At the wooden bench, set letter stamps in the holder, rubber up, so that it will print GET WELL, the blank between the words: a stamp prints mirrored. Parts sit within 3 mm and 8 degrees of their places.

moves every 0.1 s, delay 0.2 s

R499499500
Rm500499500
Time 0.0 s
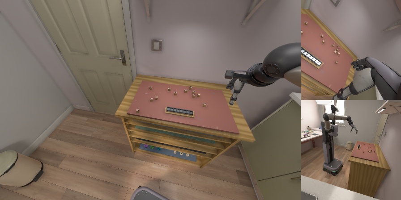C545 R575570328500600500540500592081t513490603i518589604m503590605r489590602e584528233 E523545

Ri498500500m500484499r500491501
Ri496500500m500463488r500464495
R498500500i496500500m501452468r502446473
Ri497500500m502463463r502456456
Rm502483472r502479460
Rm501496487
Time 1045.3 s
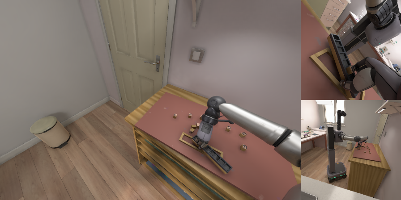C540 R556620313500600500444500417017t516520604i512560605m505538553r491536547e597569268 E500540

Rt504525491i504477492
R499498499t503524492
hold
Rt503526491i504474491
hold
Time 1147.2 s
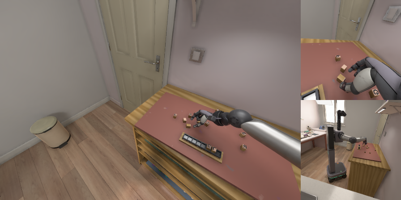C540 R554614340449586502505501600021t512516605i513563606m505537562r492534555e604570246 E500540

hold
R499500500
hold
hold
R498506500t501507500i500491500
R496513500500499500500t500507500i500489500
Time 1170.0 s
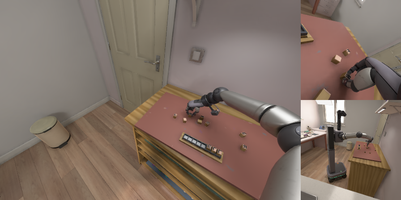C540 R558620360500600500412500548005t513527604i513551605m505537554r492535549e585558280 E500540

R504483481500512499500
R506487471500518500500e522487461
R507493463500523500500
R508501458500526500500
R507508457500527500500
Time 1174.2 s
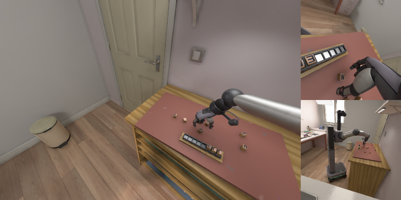C540 R564614333523597493407524526039t513504605i512574605m505537562r492534555e593547262 E500540

R502500499498456517500
R501500500497465515500
R500500500497474512500
R499499500498484507500
hold
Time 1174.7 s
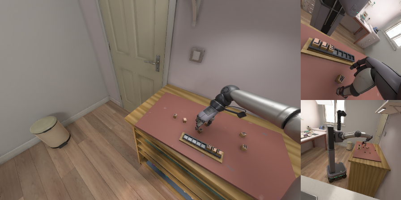C540 R564614332505600501407505464039t513504605i512574605m505537562r492534555e591554271 E500540

hold
hold
hold
R500506499500501500500t500503499i500495500
R499512500500502500500t500510499i500487500
R499516500t500511500i500487500
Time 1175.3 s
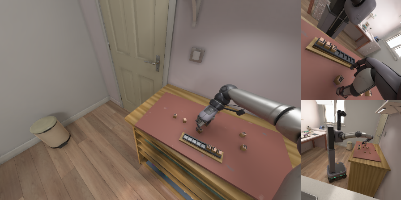C540 R563614332500600500411500455039t513504605i512574605m505537562r492534555e589555274 E500540

R499516500t500512500i500488500
R499514499t500510500i500490500
R499511499t500509500i500495500
Rt500507500i500495500
Rt500502499i501495499
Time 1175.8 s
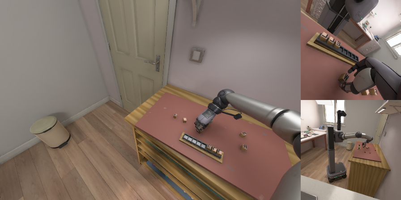C540 R563620332500600500410500456016t513519604i512557605m505537562r492534555e589557275 E500540

Rt500501500i500498500
Rt500501500i500498500
Rt500506499i500495499m500500498r500500498
Rt500507498i501493498m500500497
Rt500507498r500500497
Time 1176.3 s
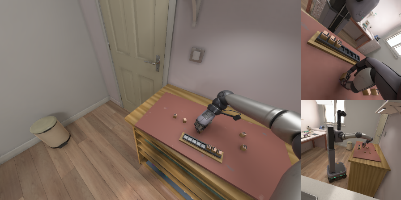C540 R563621332500600500410500456010t513523604i513554605m505537562r492534555e589557275 E500540

Rm500500497
R499496499r500500498
R499489499m500500497r500500498
R498480497499498499500t501506499r500500498
R497472492499495497500
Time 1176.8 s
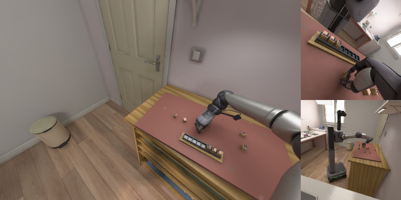C540 R563621332500600500410500456008t513524604i513553605m505537558r492534552e589557275 E500540

R494470482499489494500m500500498r500501498
R491473471498481491500e502485488
R488481461498475488500e503486486
R486492456498472486500
R487499458500473486500
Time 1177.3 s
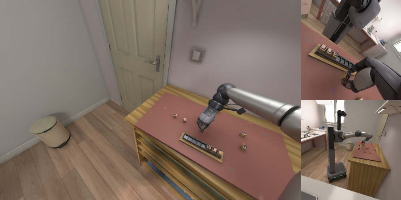C540 R562610326507600499418505443008t513524604i513553605m505537555r492535549e589552272 E500540

R489503464500477488500
R492503475500483492500
R495502486
R498500494
hold
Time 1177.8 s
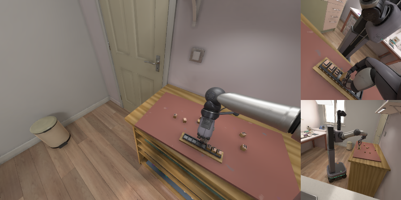C540 R558610311524597504443517420008t513524604i513553605m505537555r492535549e590548267 E500540

hold
hold
R499504500
R499508500501501501500
R499511500
R500510499
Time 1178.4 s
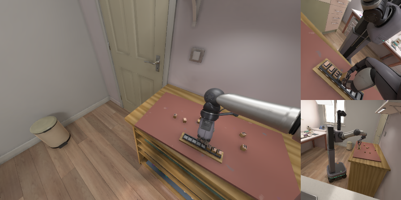C540 R558610311524597504445517419008t513524604i513553605m505537555r492535549e590548267 E500540

R499508499
R499506499
R498504499501500501500
R498502498502499503500
R500502497506498507500
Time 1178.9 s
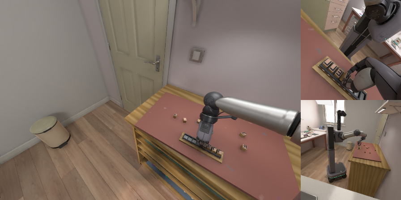C540 R558615311523597505444517419008t513524604i513553605m505537555r492535549e591549267 E500540

R502502496510497510500
R502503496511498509500
R501502497509498506500
hold
hold
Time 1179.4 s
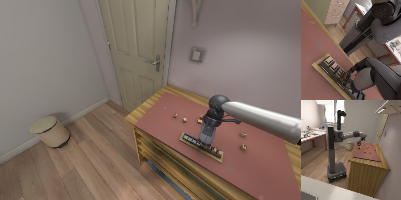C540 R558616310514598514444519419008t513524604i513553605m505537555r492535549e596553261 E500540

hold
hold
R499501499501501499500t501512497i501489497r500501500
R499503499502501499500t502519493i503482493
R499503499t502522492i503480492m500501499r500501499
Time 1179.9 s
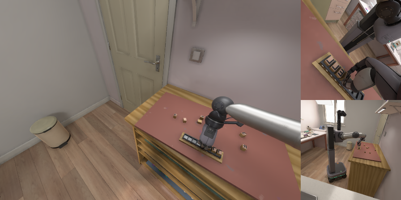C540 R558616310511598519445522420008t513524604i513553605m505537555r492535549e597555259 E500540

R499502499
Rm500501499r500500498
Rm500500499
R499501499t502520493i503483493
Rt502519494i503484494
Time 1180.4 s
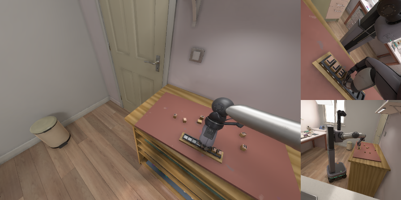C540 R558617310512597520444523421007t513525604i513551605m505538554r492536548e598555258 E500540

Rt502518494i503485495
Rt502517494i502487495
Rt502517495i502488496
Rt501515495i501489496
R499502500499500500500
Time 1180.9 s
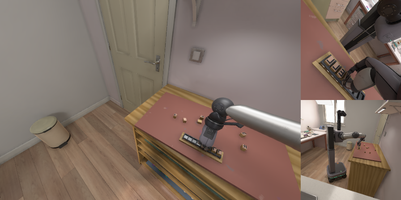C540 R558617310512597520444523421008t513524604i514551605m505538553r492536547e598555258 E500540

R500502500497500502500i501490497
R501503502494500504500t502518494i502489496
R501503503491500506500t502521493i502486495
R502503503490500507500
R502503503490500507500t502522493i503484494
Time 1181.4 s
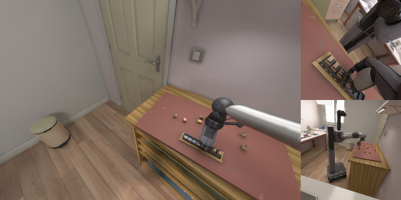C540 R558617310510598518444520420008t513523604i513550604m505538553r492536547e597555259 E500540

R501503502492500505500
R500503502495500503500t502520493i503485494
hold
R500502500499500501500t502518494i502487495
hold
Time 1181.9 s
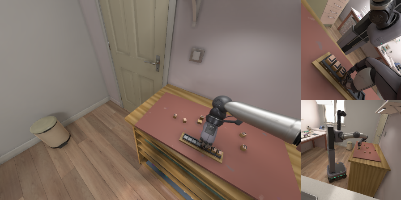C540 R559618311502600505442505418008t513524604i514551605m505538553r492536547e596555263 E500540

hold
Rt501514496i501488496
R500501499t500505499i500496499
Rt500499500i500501500
R500500500t500498500i500502500
Rt500497500i500503500
hold
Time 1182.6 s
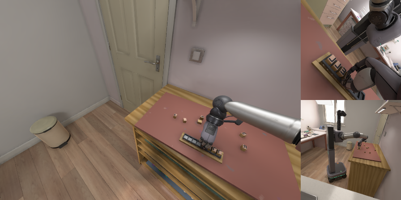C540 R559618311501600505442504418010t513523604i514552605m505538553r492536547e596555264 E500540

hold
Ri500502500m500499502r500499502
Rt500499500i500502500m500500505r500499504
Ri499503500m500500505r500498505
Rm500500505r500499505
Rm500500504r500499505
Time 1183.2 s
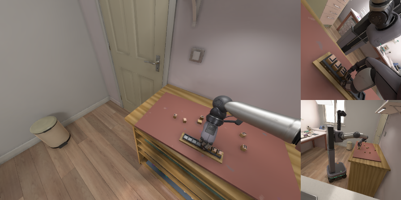C540 R559618311501600505442504418013t513521604i514556605m505537555r492535548e595555264 E500540

Rm500500502
Rm500500502
hold
Rt500492500i500509500
Rt500484500i500516500m500500501
Rm500500501
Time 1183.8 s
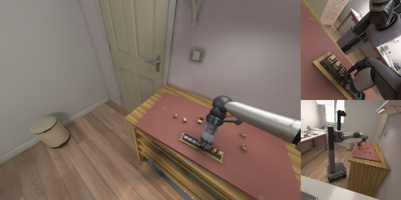C540 R559618311501600505442504418015t513520604i513558605m505537561r492533555e595555264 E500540

hold
R499498499i500503500
R499494499
R499489500500501500500
R498485501500503500500
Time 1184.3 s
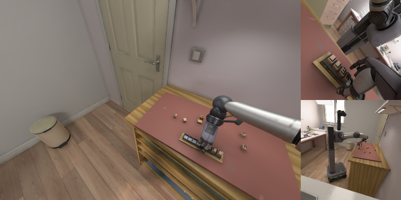C540 R559618311501600505442504418038t513505604i513574605m505537562r492533555e595555264 E500540

R498483504500508500500
R497483508500515500500
R495486512499523500500
R494491516499531500500
R493495520499538500500
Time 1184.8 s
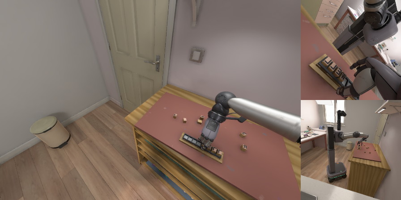C540 R558612312501600505436504423039t513504604i513575605m505537562r492533555e595554262 E500540

R492498524500544500500e506506492
R492499526500550501500
R491499528500554501500
R491499530500557501500
R490499531500558501500
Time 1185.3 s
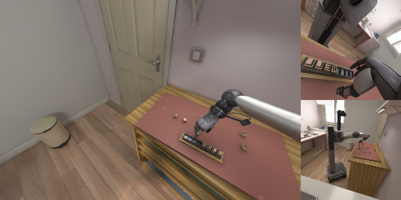C540 R556610320503600502405504469039t513504604i513575605m505537562r492533555e597555260 E500540

R490499531500559502500
R490499531500560502500
R490499531501559502500
R490499530501557501500
R491499528502554501500
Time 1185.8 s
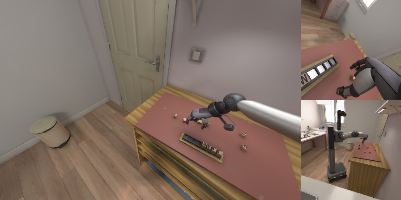C540 R552610333502600499414503551039t513504604i513575605m505537562r492533555e597551256 E500540

R492501526502551500500
R493503524502547500500
R493506521502541501500
R494507518502534501500
R496507513501525500500
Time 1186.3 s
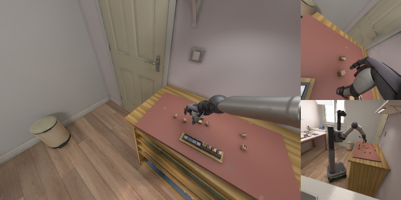C540 R549611345501600499474502597039t513504604i513575605m505537562r492533555e571525264 E500540

R497505509501517500500
hold
hold
hold
hold
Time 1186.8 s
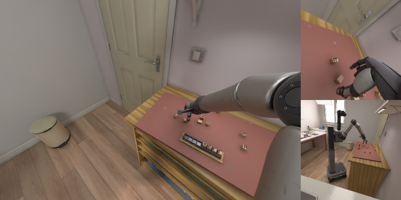C540 R548614351500600500510500600039t513504604i513575605m505537562r492533555e546520272 E500540

R499506499500501500500t500504500i500496500
R499512499500502500500t500513500i500487500
R499516499i500487500
R498516500t500511500i500488500
R499514499t500508500i500489500
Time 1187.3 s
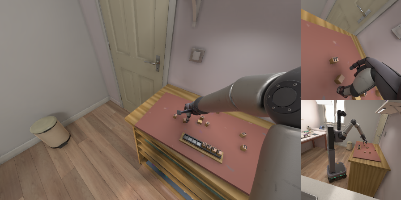C540 R548616351500600500512500599033t513508604i513570605m505537562r492533555e544520274 E500540

R499511499t500508500i500496500
Rt500502500i500495500
Rt500503500
Rt500501500i500498500
Rt500506499i501494499m500500499r500501499
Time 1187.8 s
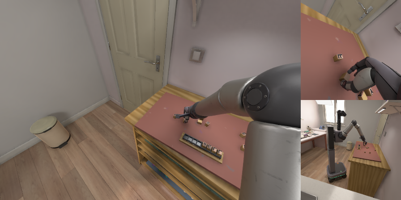C540 R548621351500600500512500599013t513522605i513556605m505537562r492533555e541523277 E500540

Rt500501500i500499500m500500501r500500501
Rt500505499i501495499m500500499r500500499
Rt500506498i500494498m500500497r500500497
Rt500507498i500493498m500500497r500500497
R499497500m500500497
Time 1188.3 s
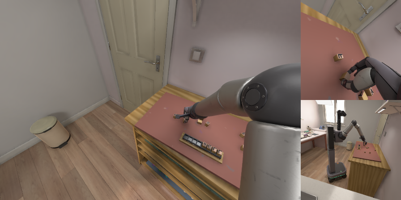C540 R548621351500600500512500599009t513523604i513553605m505537562r492534555e541523277 E500540

R499491500m500500497r500500498
R499484499500498500500r500500498
R500476497499495500500m500500497r500500498
R501473493499487500500
R501472488498478501500m500500498r500501498
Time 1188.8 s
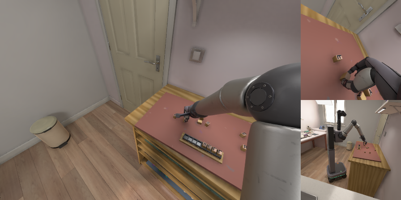C540 R548619351500600500512500599008t513524604i513553605m506537557r492534551e542522276 E500540

R503477484498468502500
R503483480497459502500
R504490478496452502500
R504495475496447502500
R505498472495442502500
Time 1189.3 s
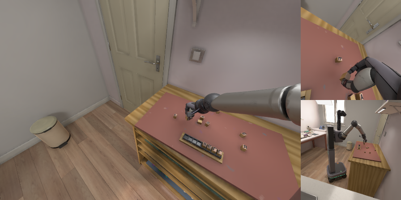C540 R548610346499600496478503597008t513524604i513553605m506537555r492535549e571525264 E500540

R505499470494438501500
R505499469494436500500
R503499468494434499500
R502499468495435498500
R502499468495436496500
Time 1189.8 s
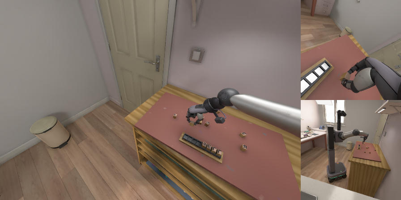C540 R550608334504599489413509549008t513524604i513553605m506537555r492535549e593549261 E500540

R502500469496439496500
R502501470496442495500
R502503473497448495500
R502504476498454496500e495499507
R501504481499463496500
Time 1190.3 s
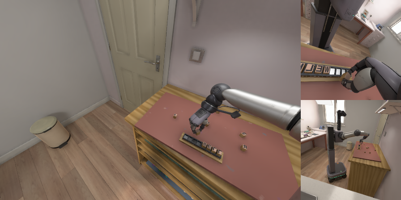C540 R552609321518598494409514461008t513524604i513553605m506537555r492535549e590550268 E500540

R501504485500472497500
R500502490500482498500
hold
hold
R499500499500499500500
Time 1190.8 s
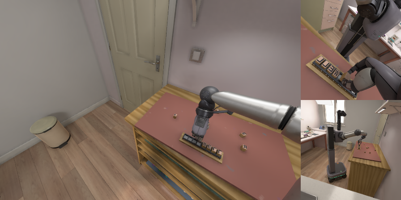C540 R553610314524597503442517421008t513524604i513553605m506537555r492535549e589549270 E500540

hold
hold
R500504500499501500500
R500508500498502501500
R500511500
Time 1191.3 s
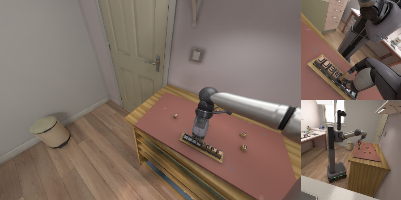C540 R553611313524597504444517419008t513524604i513553605m506537555r492535549e589549270 E500540

R499510500
R499508500
R499506499
R498504499501500501500
R498502498502499503500
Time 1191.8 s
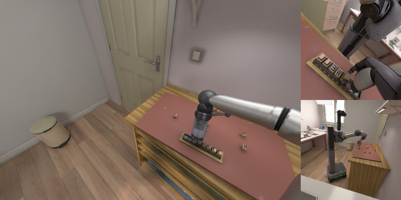C540 R553615313523597502443515419008t513524604i513553605m506537555r492535549e589550271 E500540

R499502497506498507500
R501502496510497509500
R502502496511497508500
R502502497509498505500
hold
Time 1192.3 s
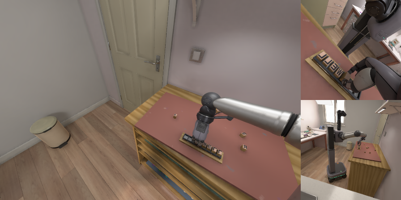C540 R553616313515598510443517419008t513524604i513553605m506537555r492535549e592552268 E500540

hold
R499500499
hold
hold
hold
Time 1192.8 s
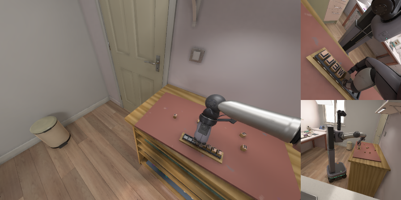C540 R554617313512598516444520420008t513524604i513553605m506537555r492535549e595554264 E500540

R499501500t502512497i502488496r500501500
R499502499501500501500t502519494i503481493
R499503499t503521493i504479492m500501499r500501499
Rt503521492
Ri504481492m500501499
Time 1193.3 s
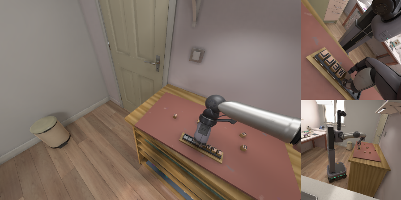C540 R554617312512598516444520420007t513524604i513551605m506537555r492536549e595554264 E500540

Rt502520493i503483493m500500499
R500501500t502518494i502484493r500500499
Rt500516495i499486494
Rt501515496i501488496
Rt502514496i502489496
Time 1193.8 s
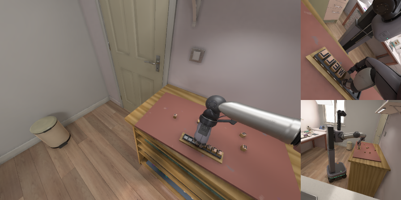C540 R554617312511598517444520420008t514524604i514551605m506538553r492536547e595555264 E500540

Rt502514496
R499502500499500500500
R500502501497500502500t501515496
R501502502494500504500t502518495i502486495
R502503503491500506500t502519494i502484494
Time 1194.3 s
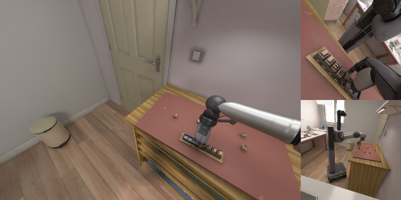C540 R554618313511598516444520420008t514524604i514551605m506538553r492536547e595555264 E500540

R502503503489500506500
R502503503490500506500t502518494i502485494
R501502502492500505500t502517495i502486495
R500502502495500503500
R500502501t502516495
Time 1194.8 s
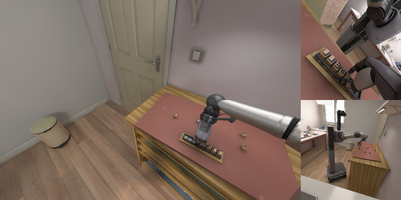C540 R554618313503600504443505418008t513524604i513551605m506538553r492536547e594555268 E500540

Ri502487495
Rt502515495
hold
Rt502516495i503486495
Rt501513496i502488496
Rt500504499i500496499
R500501500t500499500i499501500
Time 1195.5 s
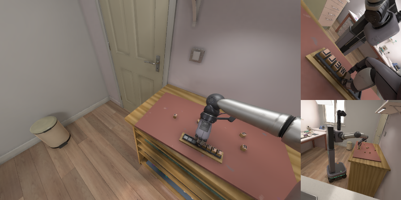C540 R554618313501600501443501418008t513524604i513551605m506538553r492536547e593556269 E500540

R500500500t500498500i500502500
Rt500497500i500503500
R499499500
Ri500502500
Ri500502500m500500501r500499501
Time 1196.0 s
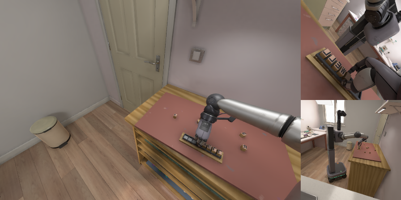C540 R555618313501600500443501418011t513522604i513554605m506538553r492536547e593556269 E500540

Ri500502500m500499505r500499504
Ri500502500m500500505
Rm500500505r500499505
Ri500501500m500500505r500499505
Rm500499503
Rm500499503r500500503
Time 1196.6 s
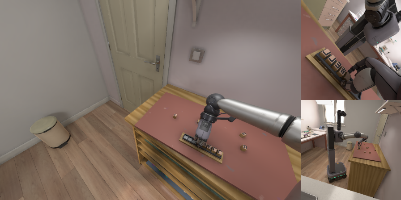C540 R554618313501600500443501418014t513521604i513558605m506537558r492535551e593556269 E500540

hold
hold
R499498499
R499493499e501496500
R499485500e501487500
R499476500e501478500
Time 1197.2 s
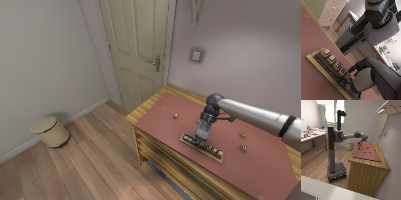C540 R554618313501600500443501418014t513521604i513558605m506536562r492534555e593556269 E500540

R499468500e500472499
R499467499e500472499
R499470499e500473499
R499472499e500474499
R499475499e500476500
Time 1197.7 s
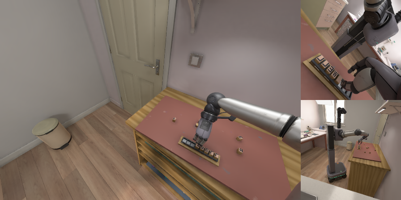C540 R554616313501600501443501418014t513521604i513558605m506536562r492534555e593557269 E500540

R499476500e500477500
R499478500e500478500
R499478500e500478500
R499482499e501479501
Re501485501
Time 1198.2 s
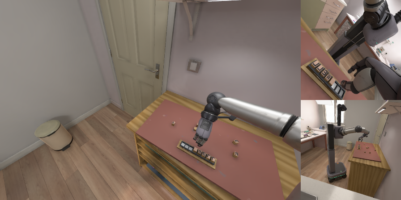C540 R554616313501600501443501418014t513521604i513558605m506536562r492534555e593556269 E500540

hold
hold
hold
R499499500
R500499501501503500500
R500499503502508500500
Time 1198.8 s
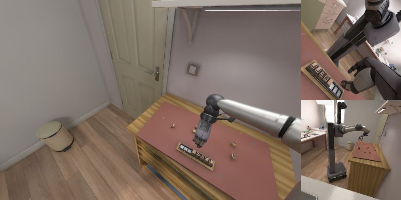C540 R554618313501600500443501418014t513521604i513558605m506536562r492534555e593556269 E500540

R501499505504513500500
R501499506506518500500
R501499508508523499500
R502499510509527498500
R502499512510532497500
